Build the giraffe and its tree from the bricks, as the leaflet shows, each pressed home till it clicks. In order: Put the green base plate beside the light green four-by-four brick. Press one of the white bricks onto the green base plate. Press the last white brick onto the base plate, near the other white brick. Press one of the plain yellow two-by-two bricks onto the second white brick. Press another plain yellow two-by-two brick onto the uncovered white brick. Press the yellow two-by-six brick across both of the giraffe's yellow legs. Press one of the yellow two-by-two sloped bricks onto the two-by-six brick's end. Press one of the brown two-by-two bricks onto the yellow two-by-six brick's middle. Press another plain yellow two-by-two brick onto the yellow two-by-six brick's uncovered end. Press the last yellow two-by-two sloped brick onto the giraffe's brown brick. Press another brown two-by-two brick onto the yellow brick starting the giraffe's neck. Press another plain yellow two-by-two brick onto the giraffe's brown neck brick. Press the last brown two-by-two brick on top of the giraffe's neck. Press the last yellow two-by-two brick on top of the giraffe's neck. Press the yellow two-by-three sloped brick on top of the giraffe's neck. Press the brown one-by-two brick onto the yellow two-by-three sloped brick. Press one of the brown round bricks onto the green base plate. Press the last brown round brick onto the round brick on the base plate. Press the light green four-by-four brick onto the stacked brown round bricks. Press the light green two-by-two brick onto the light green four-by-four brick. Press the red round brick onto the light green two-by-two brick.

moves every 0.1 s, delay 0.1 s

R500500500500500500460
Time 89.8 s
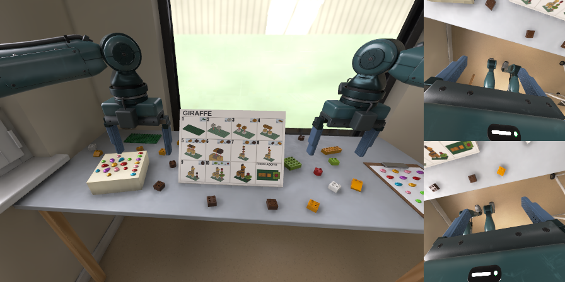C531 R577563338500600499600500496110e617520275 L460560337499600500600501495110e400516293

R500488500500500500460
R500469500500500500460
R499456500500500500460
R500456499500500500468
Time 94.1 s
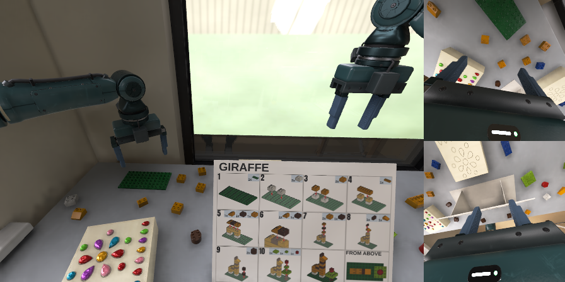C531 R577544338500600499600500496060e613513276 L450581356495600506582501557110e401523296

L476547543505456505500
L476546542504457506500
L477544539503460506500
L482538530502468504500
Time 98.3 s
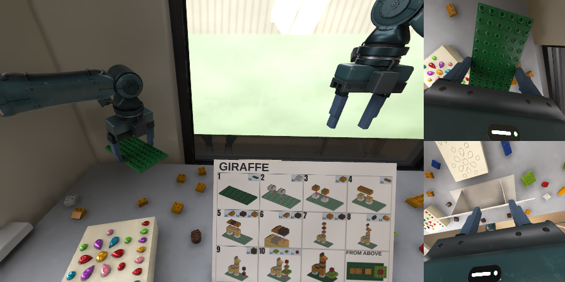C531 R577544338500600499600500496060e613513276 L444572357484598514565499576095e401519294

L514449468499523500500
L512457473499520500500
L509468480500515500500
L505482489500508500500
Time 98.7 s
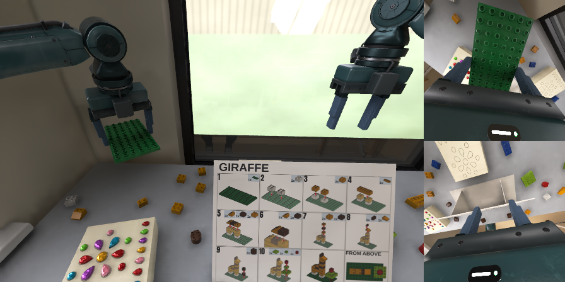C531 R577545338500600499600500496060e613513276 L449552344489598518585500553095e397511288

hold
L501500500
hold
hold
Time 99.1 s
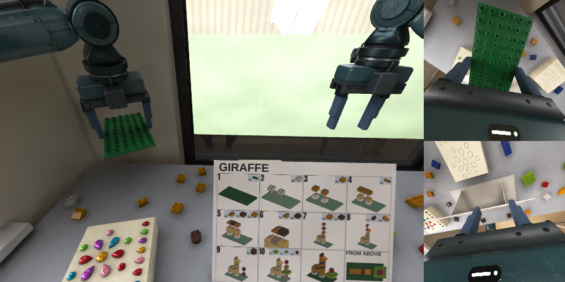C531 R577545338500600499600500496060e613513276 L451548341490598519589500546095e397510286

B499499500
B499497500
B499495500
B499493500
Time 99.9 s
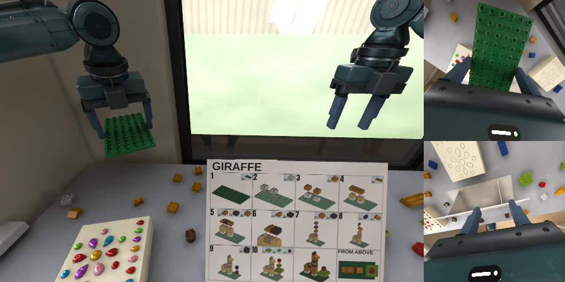C531 R577545338500600499600500496060e613513276 L451548341490598519589500546095e396510287

B497483500
B497481500
B497478500
B497477500
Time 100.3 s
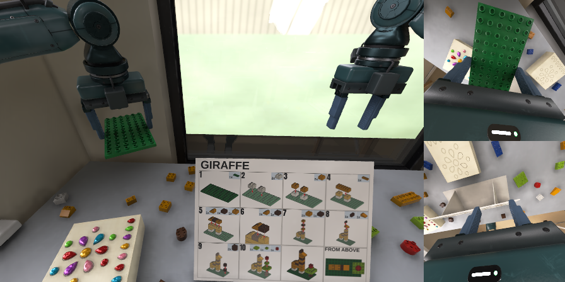C531 R577545338500600499600500496060e612513276 L451548341490598519589500546095e396510287

B497476500
B497474500
B496472500
B496470500
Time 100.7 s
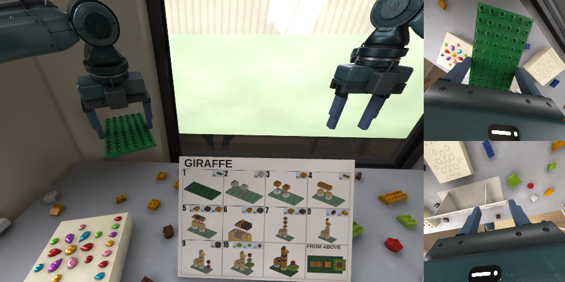C531 R577545338500600499600500496060e612513276 L451548341490598519589500546095e396510287

B496469500
B496467500
B496466500
B495465500
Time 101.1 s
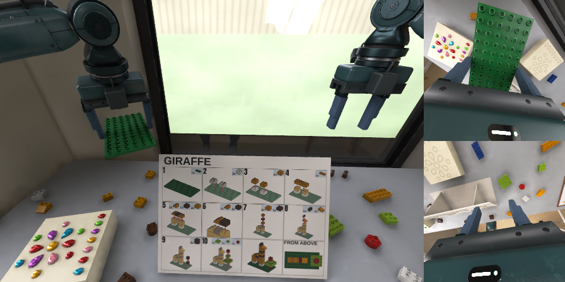C531 R577545338500600499600500496060e612513276 L451548341490598519589500546095e395510287

B495464500
B495463500
B495462500
B495461500
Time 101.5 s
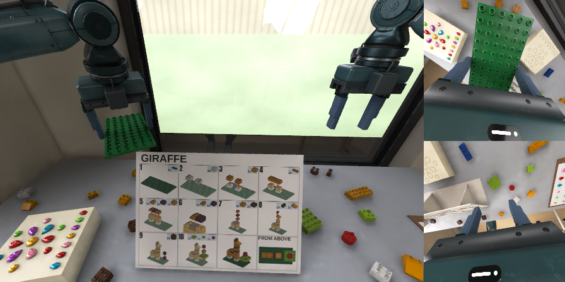C531 R577545338500600499600500496060e611513276 L451548341490598519589500546095e395510287

B495460500
B495460500
B495460500
B494459500
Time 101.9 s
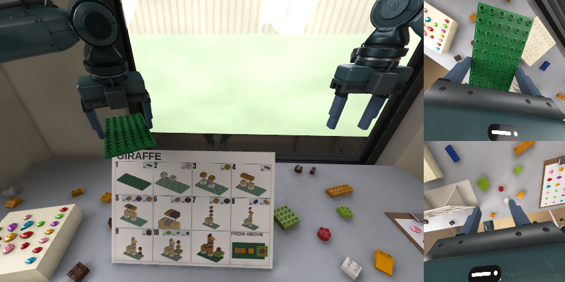C531 R577545338500600499600500496060e611513276 L451548341490598519589500546095e395510287

B494458500
B494457500
B495458500
B495457501
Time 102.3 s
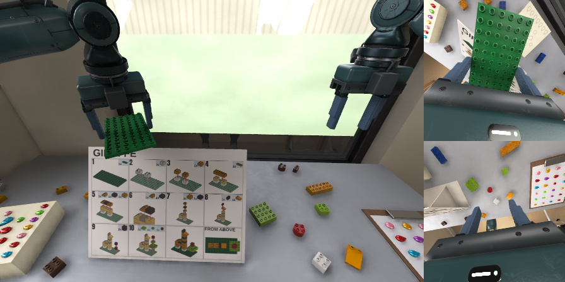C531 R577545338500600499600500496060e611513276 L451548341490598519589500546095e395510287

B495458501
B494458500
L499500500 B494458499
B494458500
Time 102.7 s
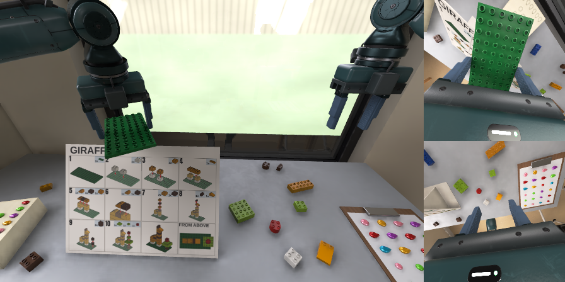C531 R577545338500600499600500496060e613513276 L451548341490598519589500546095e397510286

B495459500
B495460500
B495461500
B495462500
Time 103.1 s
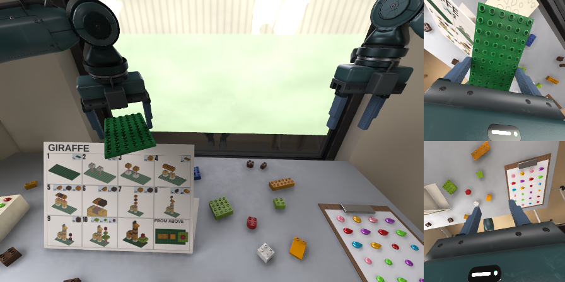C531 R577545338500600499600500496060e611513276 L451548341490598519589500546095e395510287

B495462500
B495463500
B495465500
B495466500
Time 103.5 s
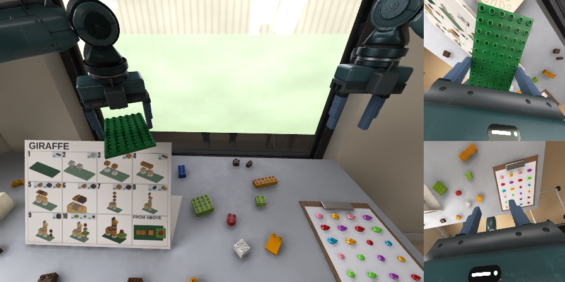C531 R577545338500600499600500496060e611513276 L451548341490598519589500546095e395510287

B496467500
B496468500
B496470500
B496472500
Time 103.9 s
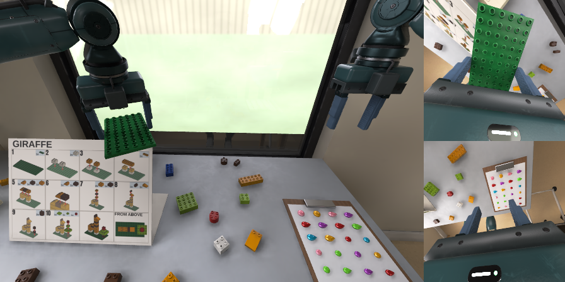C531 R577545338500600499600500496060e613513276 L451548341490598519589500546095e397510287

B496473500
B497475500
B497476500
B497478500
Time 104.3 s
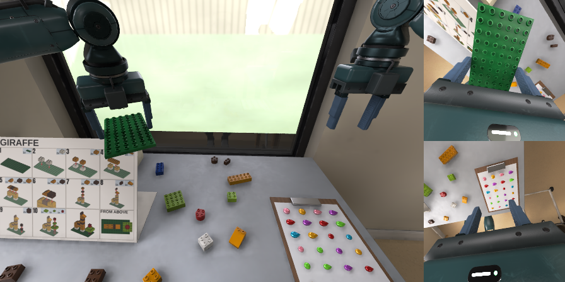C531 R577545338500600499600500496060e612513276 L451548341490598519589500546095e395510287

B497480500
B498482500
B498484500
B498486501
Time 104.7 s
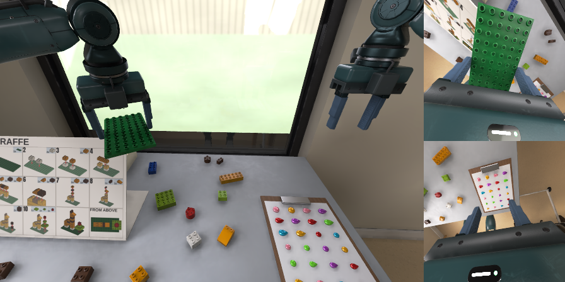C531 R577545338500600499600500496060e612513276 L451548341490598519589500546095e396510287

B498488500
B499490500
B499492500
B499494500
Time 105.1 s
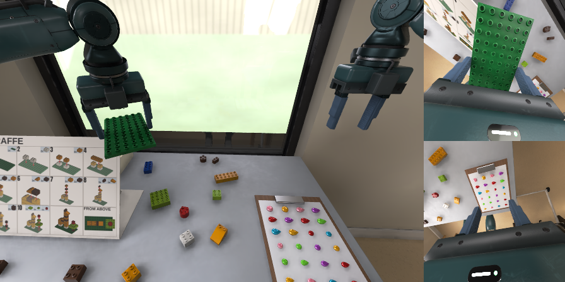C531 R577545338500600499600500496060e613513276 L451548341490598519589500546095e396510287

B500496500
hold
hold
hold
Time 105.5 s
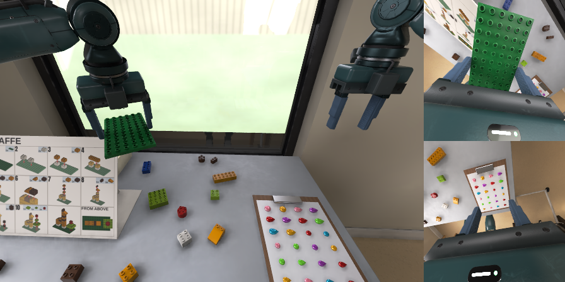C531 R577545338500600499600500496060e613513276 L451548341490598519589500546095e397510286

hold
hold
hold
L502502520
L504507539
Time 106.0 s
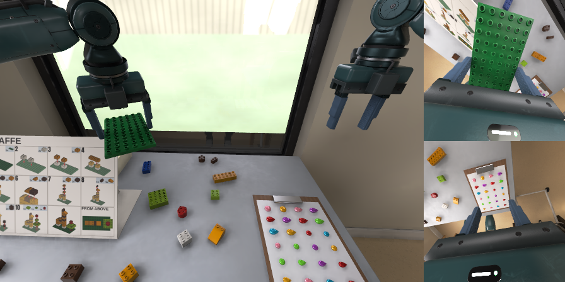C531 R577545338500600499600500496060e613513276 L451548341490598519589500546095e397510286

L509520549
L513532549
L517543542e528516524
L520551534e526519522
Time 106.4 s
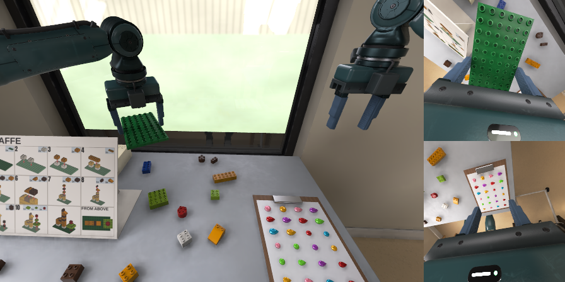C531 R577545338500600499600500496060e613513276 L454555359490598518588500547095e407513296

L521555528e525523521
L521557526e526527520
L521557525501501500500e528530519
L521558524e530532517
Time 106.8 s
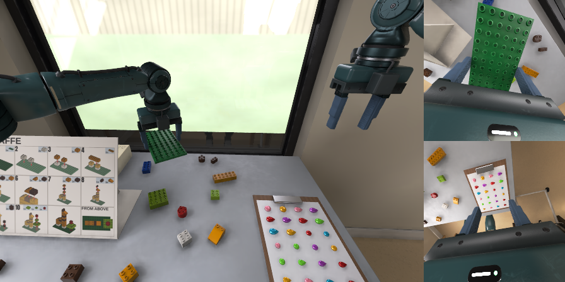C531 R577544338500600499600500496060e613513276 L463577372490598518589500547095e418523305

L518560521e530534515
L514560517e527534511
L509555510e521530508
L505545505
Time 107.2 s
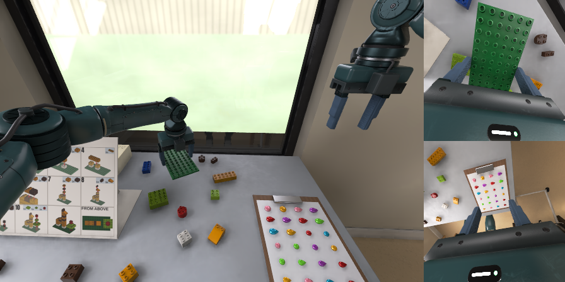C531 R577545338500600499600500496060e613513276 L470602380490598518589500546095e430537311

L502525502
L501509501500500500500
hold
hold
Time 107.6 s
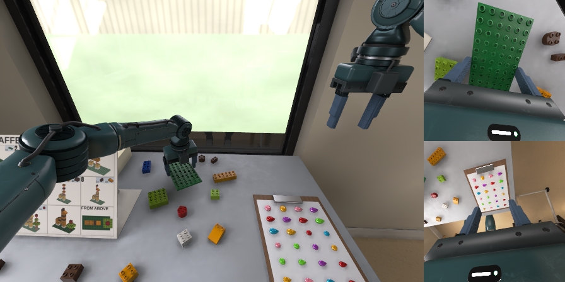C531 R577544338500600499600500496060e613513276 L472614382491598519589500546095e434543312

L499513499
L498525498
L498527498
L499521499501501500500
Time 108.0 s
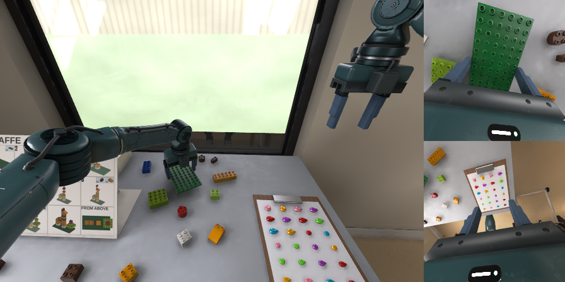C531 R577544338500600499600500496060e613513276 L472619381491598518589500546095e434546312

L500518499
L500517499
L500511500
hold
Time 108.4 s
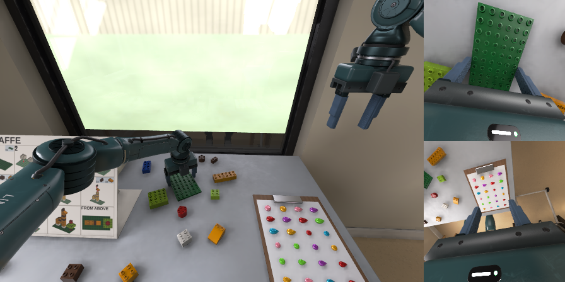C531 R577544338500600499600500496060e613513276 L471627381491598519589500545095e435550312

hold
R500501501500500500491 L501505500500500500515
hold
L500505500
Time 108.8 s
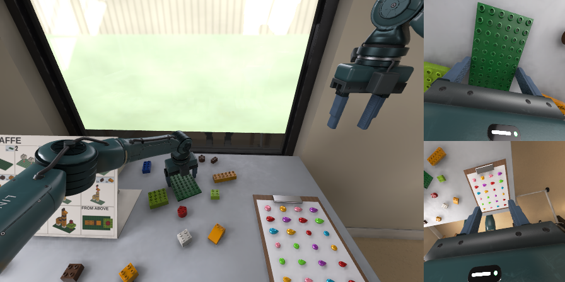C531 R577544338500600500600500496053e613513276 L472627381491598520589499545101e435551312

hold
R496501500 L496502498
R483511498500497500500 L496488499
R467522495500493500500 L498471500e492479500
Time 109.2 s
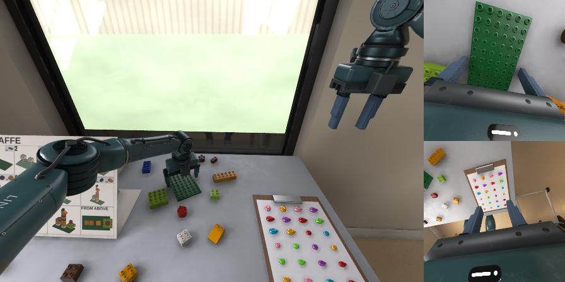C531 R576545338500600500600500496051e613513276 L472627381490598519589500545109e436551312

R454531492500490500500 L501455501
R448536491500489500500 L500450499
R446537492500489500500e484505518 L500448500
R445537491500489500500e480504520 L500445500
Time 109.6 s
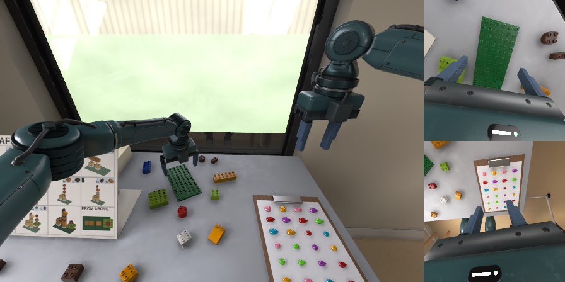C531 R557559334500600499599500511051e610516281 L471609381490598519589500545110e432542312

R446537490500489500500e478507522 L500444500
R446537491500488501500e474509524 L500446500
R446537492501488501500e469510525 L501454500
R445538491501489500500e465512525 L500463500
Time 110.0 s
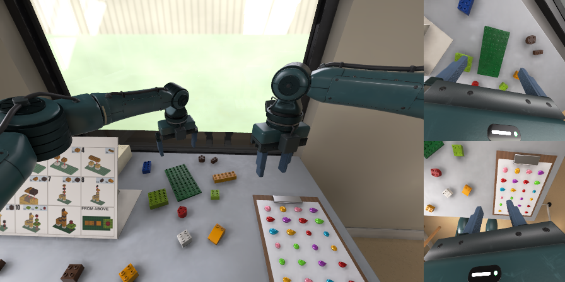C531 R534574330500600499596500527051e601519290 L471586381491598519589500545110e431530310

R445538491500489500500e461513524 L500479500
R446538491500489501500e459515522 L500493500
R445538491500488501500e456517520
R446537491501489500500e454519517
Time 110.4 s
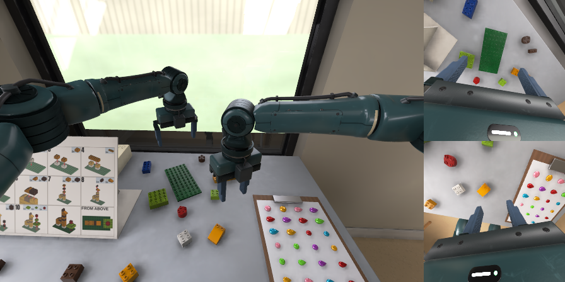C531 R512591326500600499591500542051e584524300 L471578381490598519589500545110e432526309

R445538490500489500500e450521514
R448538491500489500500e451524510
R457535493501490500500e457523506
R467529495501493501500e469517502
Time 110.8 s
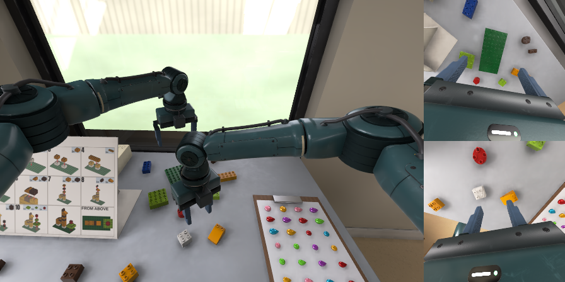C531 R489607322501600499582500557051e563533307 L471578381490598519589500545110e432526309

R482518497
hold
hold
hold
